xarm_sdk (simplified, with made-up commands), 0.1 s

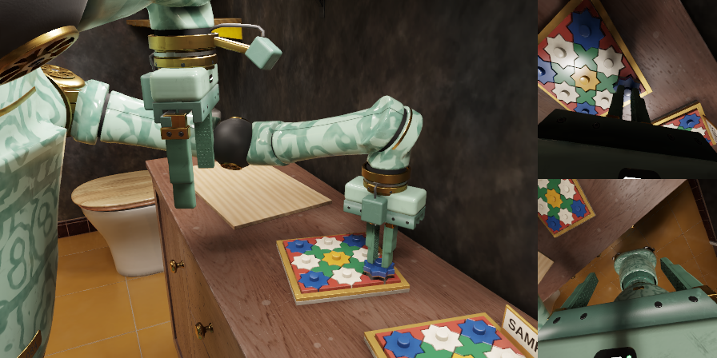R 412 3 1000, 0 0 -100, 0 -100 0, 110. L 659 153 803, 0 0 -100, 82 -57 0, 13. Base. Camera 515 -450 1169, -5 93 -36, 100 4 -3
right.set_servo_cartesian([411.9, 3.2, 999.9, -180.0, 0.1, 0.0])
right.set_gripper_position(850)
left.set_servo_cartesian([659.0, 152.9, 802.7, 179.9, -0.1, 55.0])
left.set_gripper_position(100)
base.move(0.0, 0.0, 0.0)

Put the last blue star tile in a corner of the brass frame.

right.set_servo_cartesian([411.7, 3.3, 1000.0, -180.0, 0.0, 0.0])
left.set_servo_cartesian([658.4, 152.9, 797.9, 179.8, -0.1, 55.0])
left.set_gripper_position(0)
